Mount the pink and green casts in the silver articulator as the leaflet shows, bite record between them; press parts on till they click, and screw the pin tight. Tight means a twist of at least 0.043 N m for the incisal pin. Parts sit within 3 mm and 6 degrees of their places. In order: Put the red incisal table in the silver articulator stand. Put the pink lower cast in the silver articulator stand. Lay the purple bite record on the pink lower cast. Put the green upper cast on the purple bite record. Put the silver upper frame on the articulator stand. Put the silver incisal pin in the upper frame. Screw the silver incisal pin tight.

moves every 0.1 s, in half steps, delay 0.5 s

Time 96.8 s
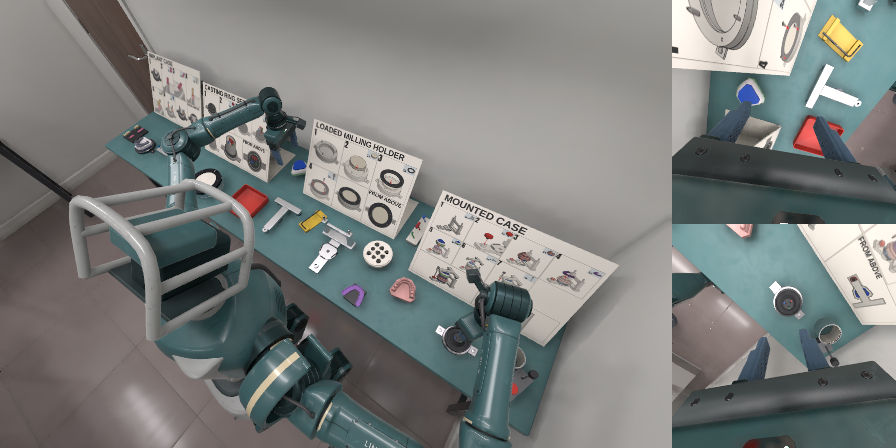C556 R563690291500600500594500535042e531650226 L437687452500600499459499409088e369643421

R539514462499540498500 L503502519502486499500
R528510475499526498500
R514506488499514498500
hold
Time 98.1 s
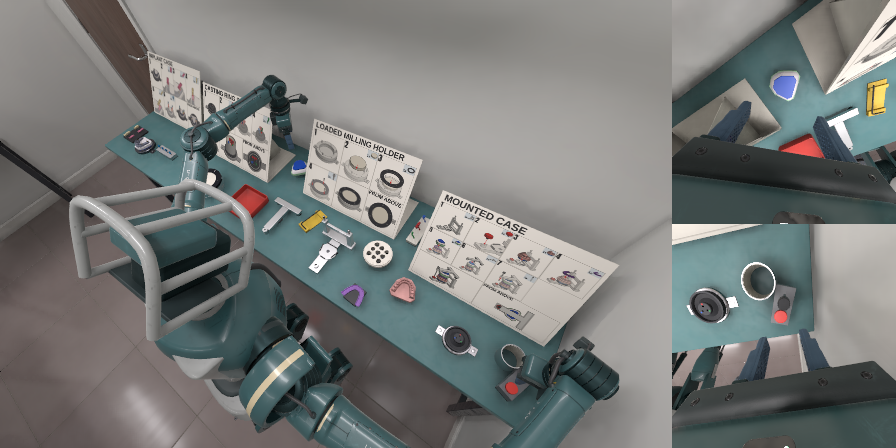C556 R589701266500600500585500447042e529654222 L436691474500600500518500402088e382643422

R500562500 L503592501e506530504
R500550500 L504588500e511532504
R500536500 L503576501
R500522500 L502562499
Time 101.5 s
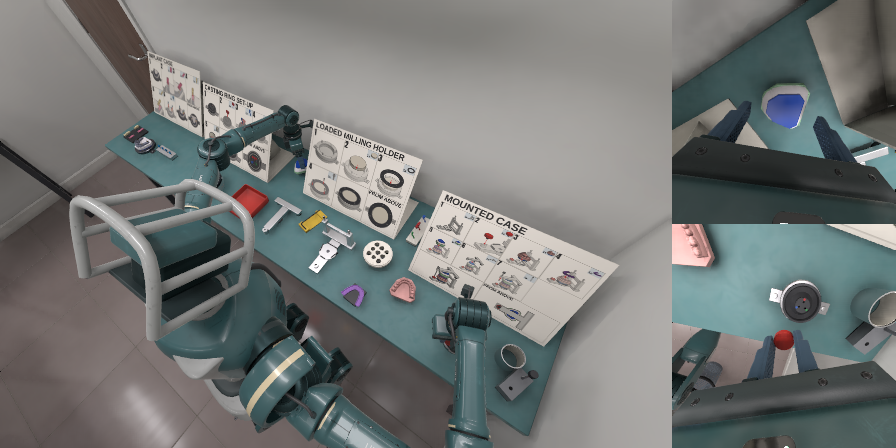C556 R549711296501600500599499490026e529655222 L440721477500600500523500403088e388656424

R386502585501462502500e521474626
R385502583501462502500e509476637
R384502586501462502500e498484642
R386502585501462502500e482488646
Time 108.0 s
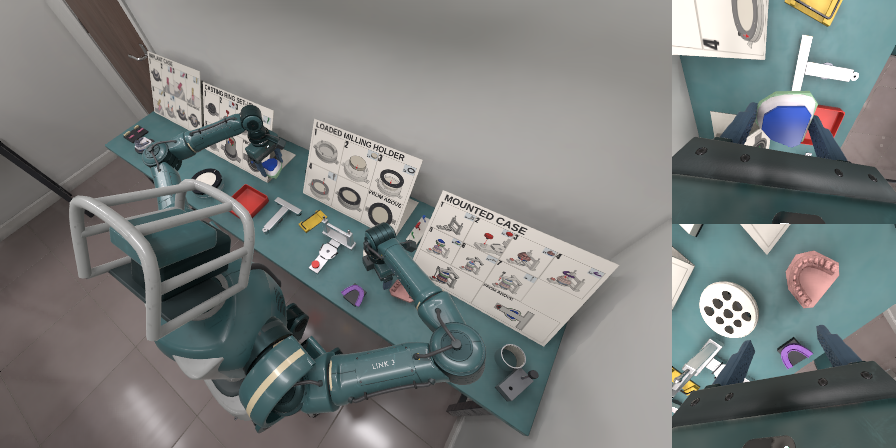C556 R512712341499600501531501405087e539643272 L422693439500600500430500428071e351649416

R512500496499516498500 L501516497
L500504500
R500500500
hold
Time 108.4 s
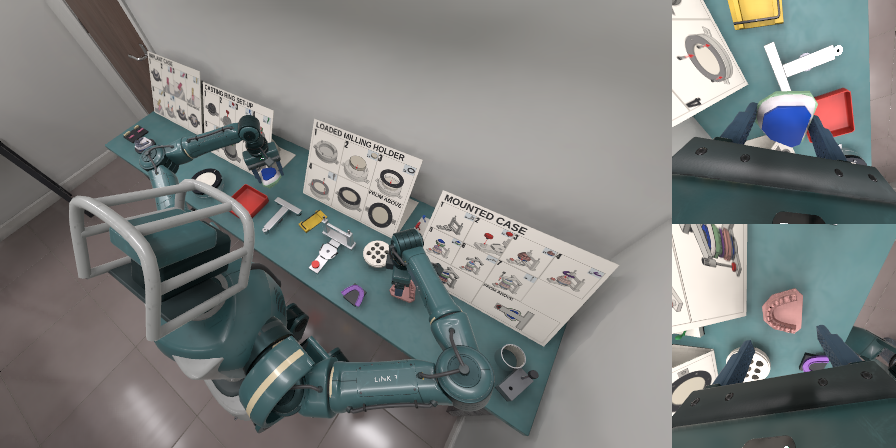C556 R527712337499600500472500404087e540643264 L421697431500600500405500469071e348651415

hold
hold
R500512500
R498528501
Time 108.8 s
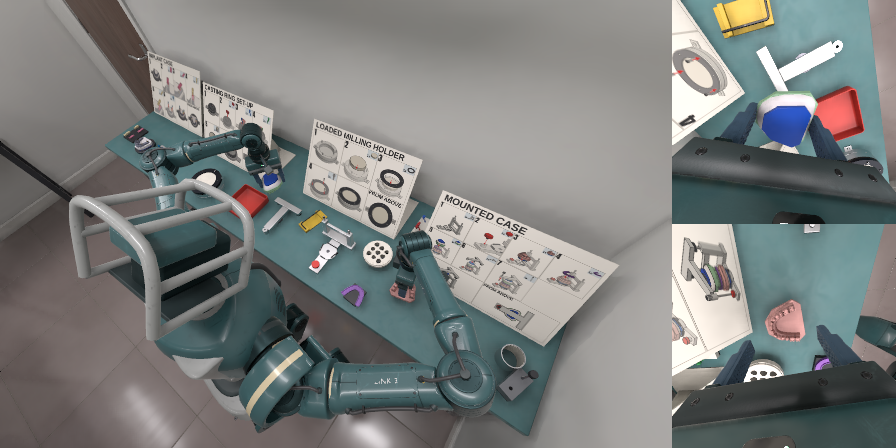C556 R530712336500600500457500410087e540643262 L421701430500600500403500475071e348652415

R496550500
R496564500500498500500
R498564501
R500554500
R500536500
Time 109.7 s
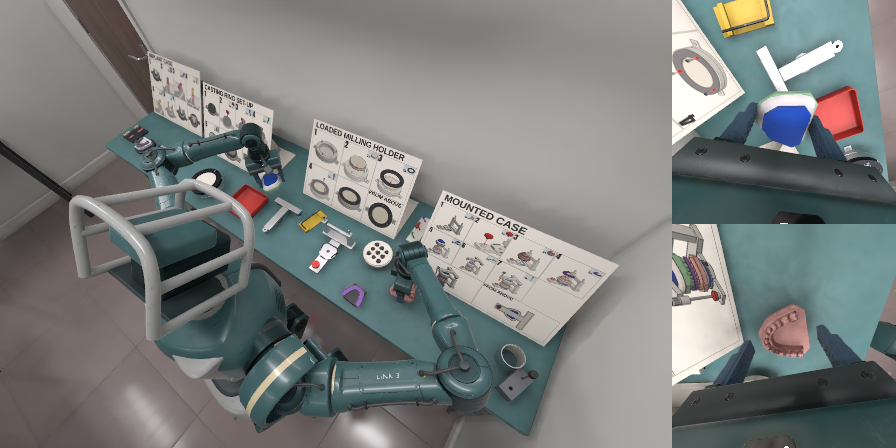C556 R530726336500600500458500409087e541649265 L421701430500600500403500475071e348652415

hold
R500500500500500500469
hold
hold
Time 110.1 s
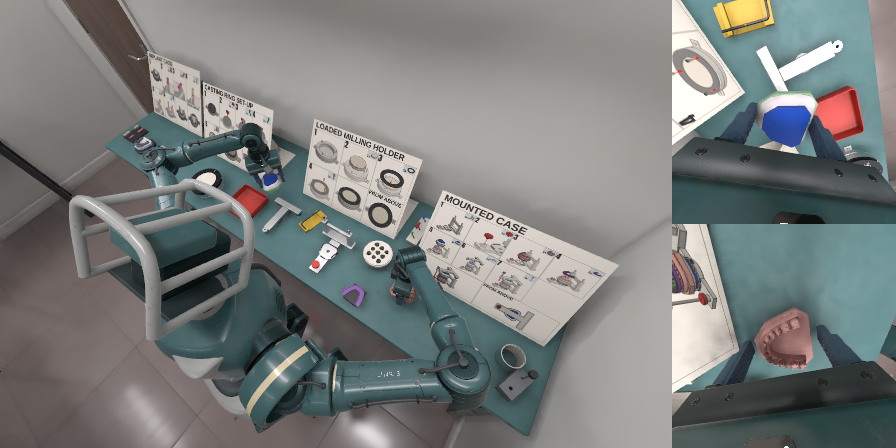C556 R529730336500600500458500409087e541651266 L421701430500600500403500475071e348652414

hold
hold
hold
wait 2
R499488498 L501500497500510500500
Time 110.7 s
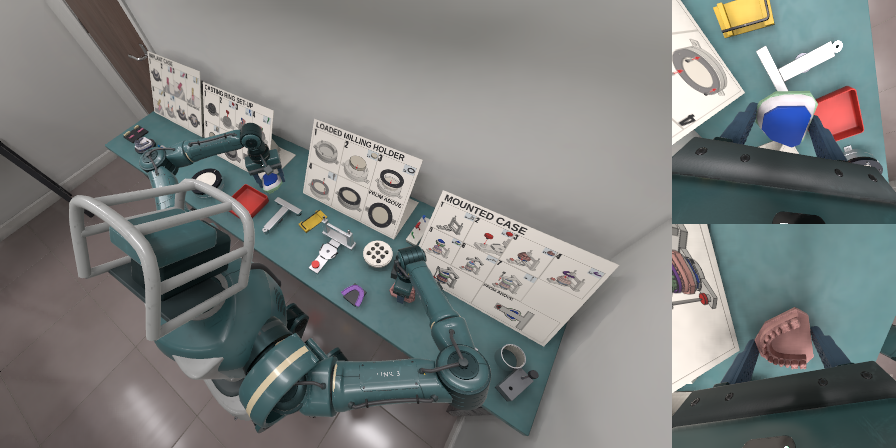C556 R529730336500600500458500409071e541651266 L421701430500600500403500475071e348652414

R496472502500496500500 L501500497500522500500
R487448509500480500500 L501500493500536500500
R472432516500462500500e494464514 L500502491503548501500
R457430526500444500500 L499502489503560501500e499494498
R448440531500434500500 L501504488500568500500
R445450532500428500500 L503504487498572501500
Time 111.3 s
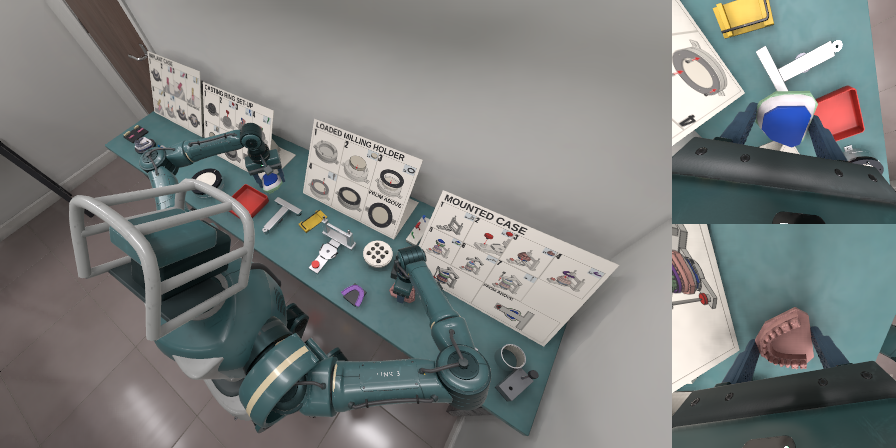C556 R529730336500600500458500409070e541651266 L421701430500600500403500477071e348652415

R447456532500426500500 L501504488501574502500
R447462532500426500500 L501502488500574500500
R445464532500426500500 L501502488500574500500
R445468532498426501500 L501504488500572500500
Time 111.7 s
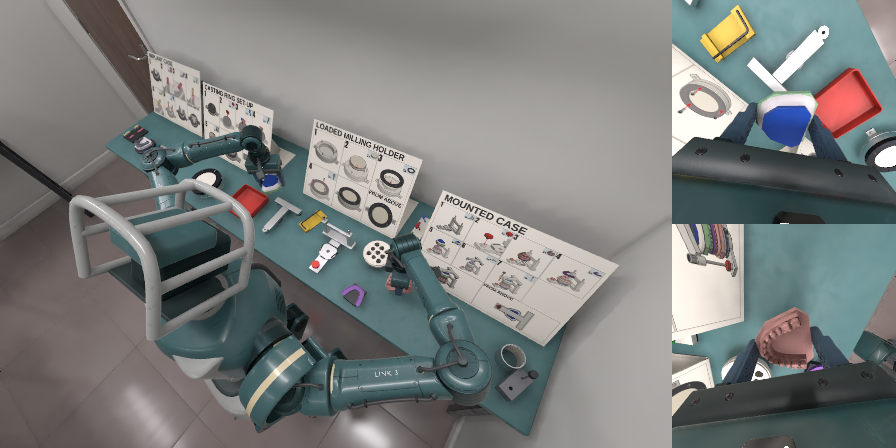C556 R524717339500600500483500401070e540645268 L421702428500600501401500511071e347652414

R445470532500426500500 L500504487501574502500
R444472531501426502500 L500504487501574502500
R444472531500426500500e481486548 L503504487500574500500e499494498
R445472532500426500500e478486549 L503504487500572500500
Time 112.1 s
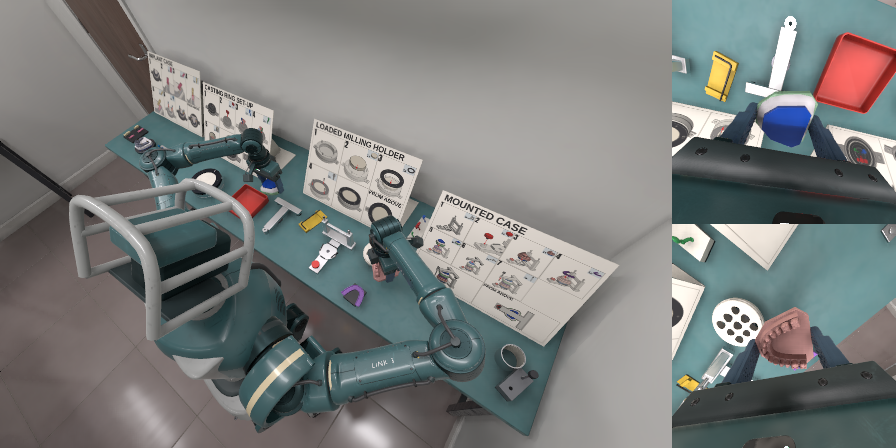C556 R513708345500600500536500407070e538641276 L421703426500600500421500561071e347653414

R445474532500426500500e478490549 L501502488502572499500
R445478532500426500500 L501502488502574499500
R446482530500426500500 L503502487500572500500
R444486531500426500500 L501504488501562502500
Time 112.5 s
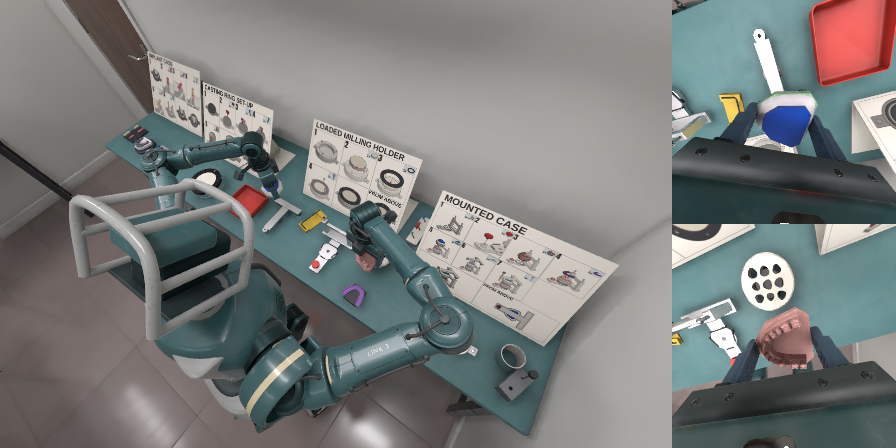C556 R501702352500600500580500439070e536639286 L421704423500600500463500593071e347653414

R447492532500426500500 L500502491500552500500
R447502532500426500500 L501500493500538500500
R446516530500426500500 L500500496500526500500
R447540529500428500500
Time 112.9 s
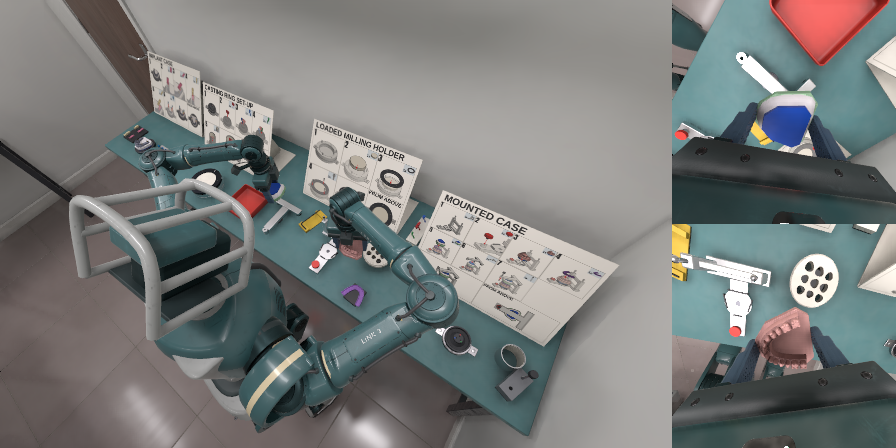C556 R491697357500600500598500483070e531637296 L422705421500600500509500600071e347653414

R451562527501434502500 L499500498500504500500
R465574520501454502500
R483570511502474499500
R493554504502488499500
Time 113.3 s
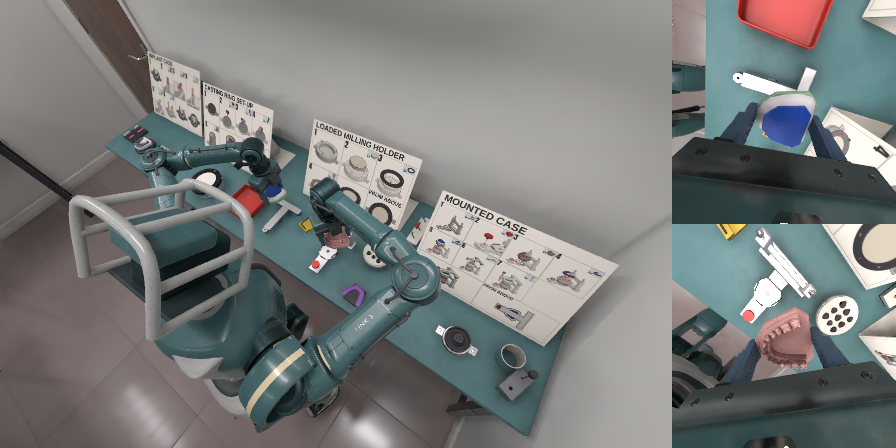C556 R479695364500600499593500537070e525638307 L422705419500600500550500586071e347653414

R497534499
R500516500
R500504500
hold
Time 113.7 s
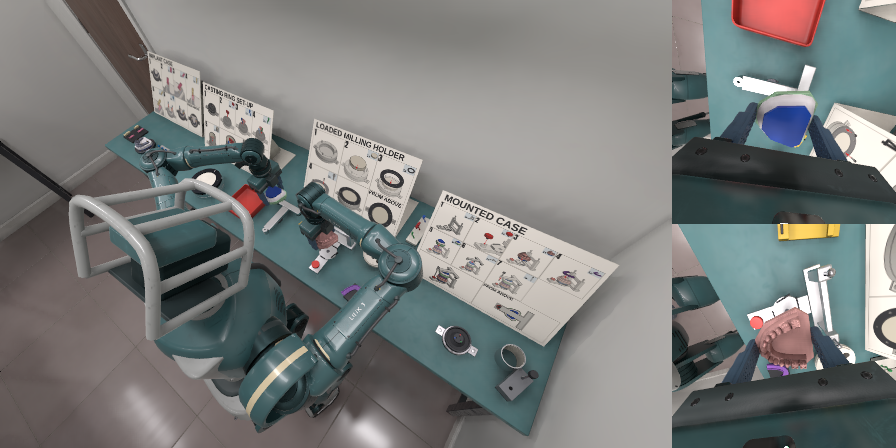C556 R468707370500600499562501578070e520646316 L422706419500600500558500582071e347653414

hold
hold
R501508502
R502520504
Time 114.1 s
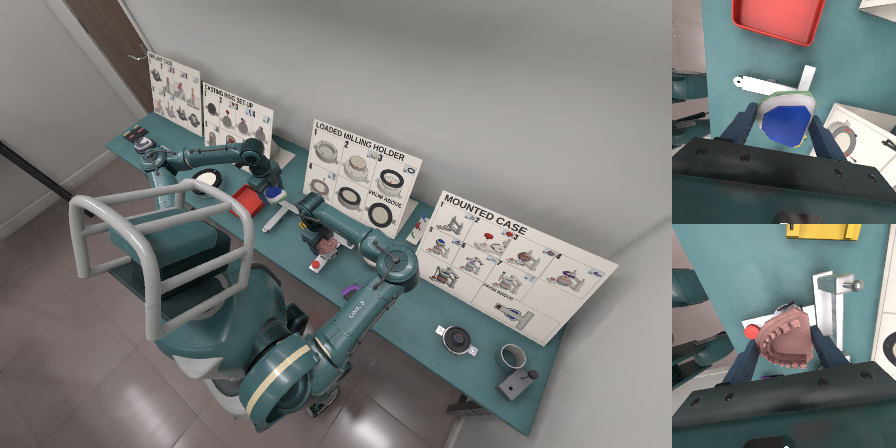C556 R467715371500600500558500582070e519651318 L422706418500600500557500582071e347653414

R503532505498498501500
R504538507
R503534505
R501526502
R500516500
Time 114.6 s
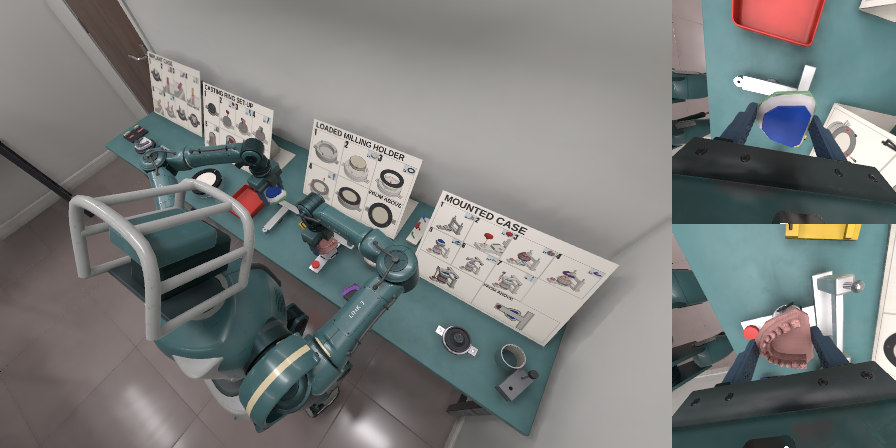C556 R467717371500600500558500581070e519651318 L422706418500600500557500582071e347653414

R500510500
R500508500
R500508500
hold
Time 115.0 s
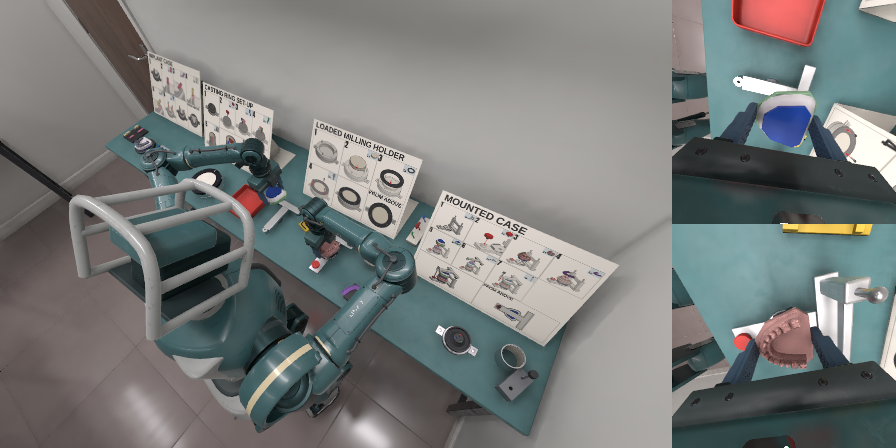C556 R467723372499600499557501582070e518655319 L422706418500600500557500582071e347653414

hold
hold
R500504500
hold
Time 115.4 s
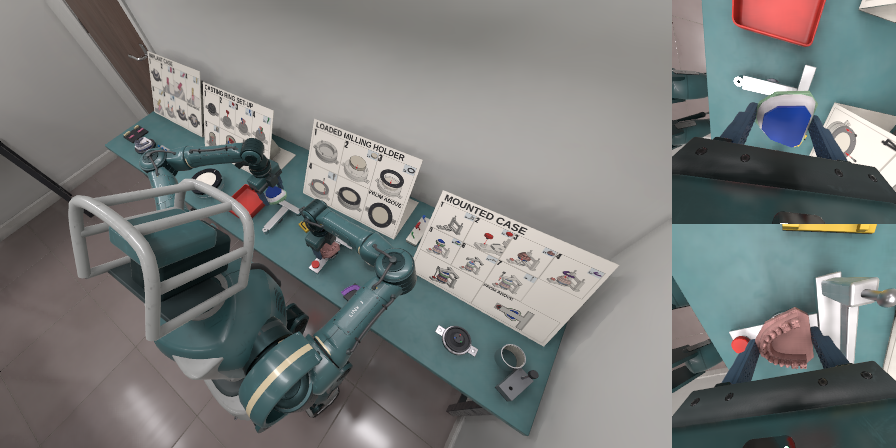C556 R467726372499600499557501582070e518657319 L422706418500600500557500582071e347653414

hold
hold
R500506500501500497500
R501508502503500496500
R503512501
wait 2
R502508499
R500504500
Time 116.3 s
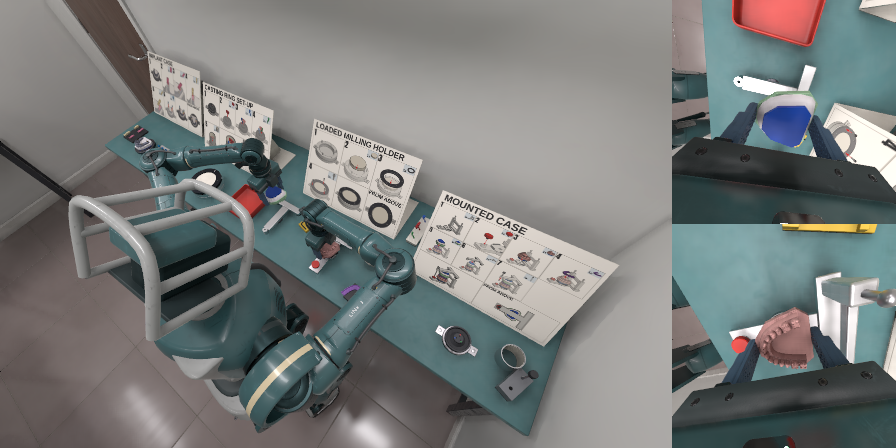C556 R467726373499600499557501582070e518657319 L422706418500600500557500582071e347653414

hold
hold
hold
hold
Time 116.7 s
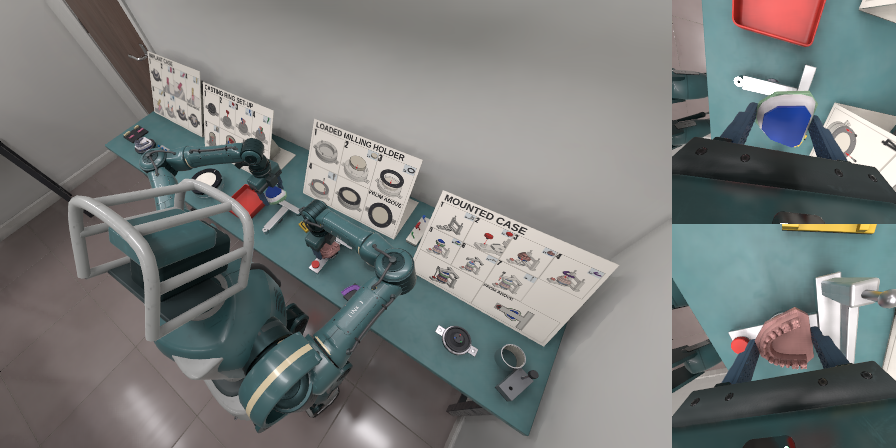C556 R467726373500600500557500582070e518657319 L422706418500600500557500582071e347653414

R501506502
R503510501
R503512501500502500500
R500514500
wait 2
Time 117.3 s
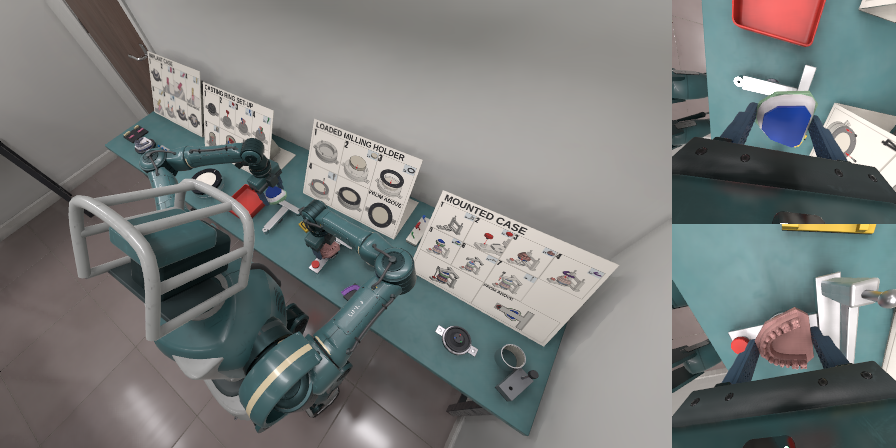C556 R467726373500600500557500582070e518656319 L422706418500600500557500582071e347653414

R500504500
R500498500
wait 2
R500498500499502498514
R500498500499502498508
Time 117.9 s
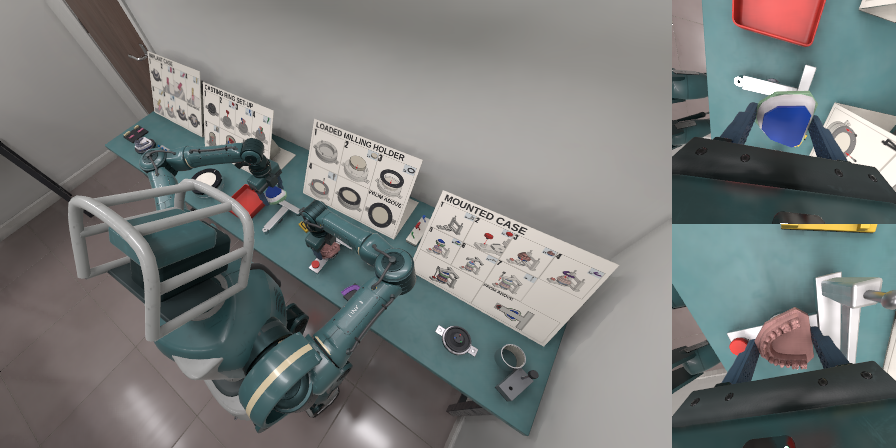C556 R467727373500600500557500582070e518657319 L422706418500600500557500582071e347653414

hold
hold
R500498500
R500488500
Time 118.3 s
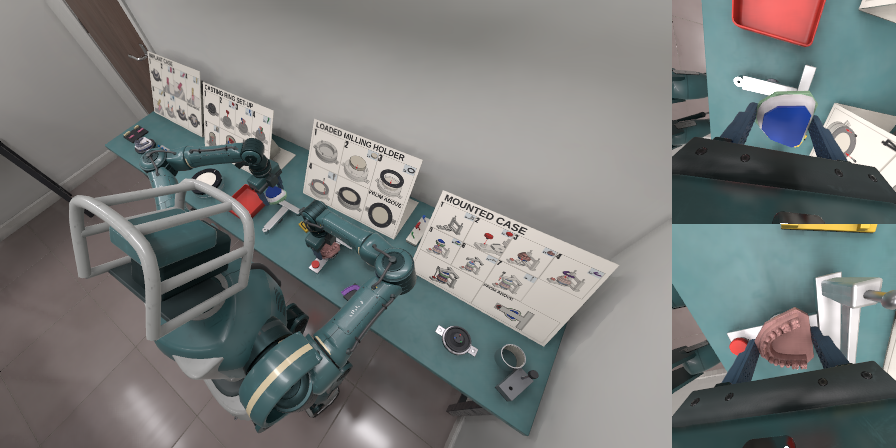C556 R467727373500600500557500582070e518657319 L422706418500600500557500582071e347653414

R502472499501502502511e501476497
R504450491501512502500e511464486
R511434477500526500500
R521442453500552500500
R531462433500574500500
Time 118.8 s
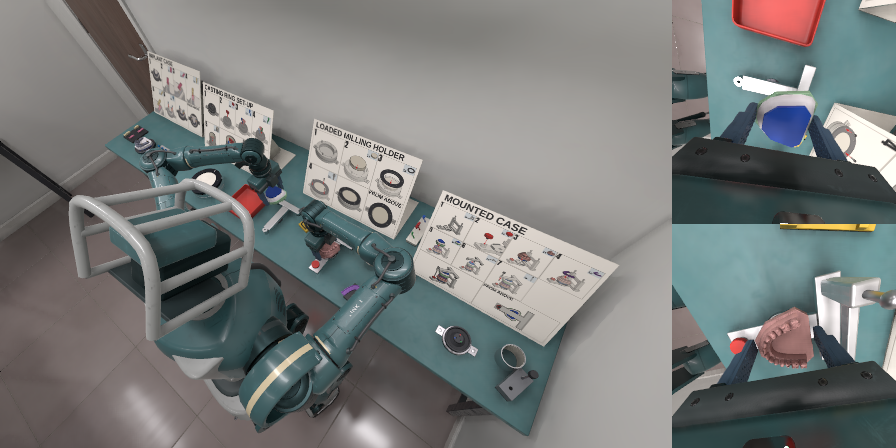C556 R467726373501600500558500582078e518657320 L422706418500600500557500582071e347653414

R534478422501586502500
R536488421499590503500
R536492421498592501500
R536494421498590501500
